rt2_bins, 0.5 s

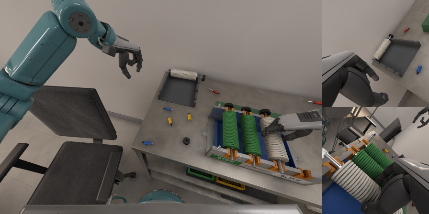R 333 -401 948, 0 0 -100, 29 96 0, 28, tips 15 17 124, 15 75 125, 6 45 62. L 525 100 1083, 0 0 -100, -80 60 0, 19, tips 15 -23 124, 15 -70 126, 6 -43 75. Base. Head 0 52. Camera 143 0 1358, 62 0 -78, 0 -100 0

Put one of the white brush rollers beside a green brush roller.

0 128 128 119 128 128 128 221 128 128 128 128 128 128 128 128 128 128 128 128 128 128 128 204 128 128 128 128 128 128 128 128 128 128 128 128 128 128
